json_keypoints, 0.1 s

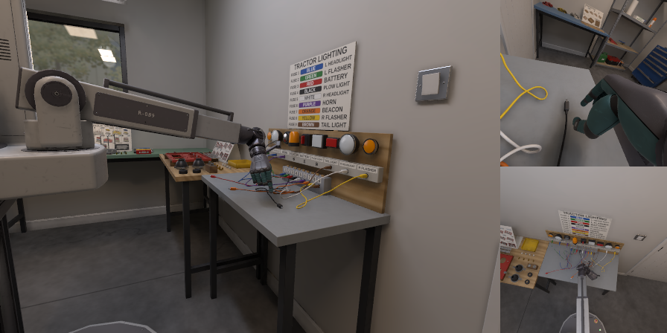R 654 -114 842, 18 -24 -95, -65 -76 7, 11, tips 15 26 122, 15 68 123, 6 36 86, -8 32 78, -18 32 70. Base. Camera 88 -805 1074, 56 81 -17, 83 -56 2
{"arm": {"points": [632.1, -85.0, 955.9, 663.9, -102.6, 840.5, 644.0, -126.0, 842.7], "thumb": [14.7, 26.3, 121.8], "index": [14.9, 68.4, 122.9], "middle": [6.4, 35.9, 86.4], "ring": [-8.4, 31.7, 77.9], "little": [-18.3, 32.4, 70.1]}, "base": [0.0, 0.0, 0.000]}

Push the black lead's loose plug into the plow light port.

{"arm": {"points": [631.0, -80.9, 953.9, 663.8, -102.5, 839.5, 643.4, -125.3, 842.1], "thumb": [14.9, 26.0, 121.8], "index": [14.7, 68.8, 123.1], "middle": [6.4, 35.6, 85.8], "ring": [-8.6, 31.2, 77.2], "little": [-17.9, 32.6, 70.5]}}
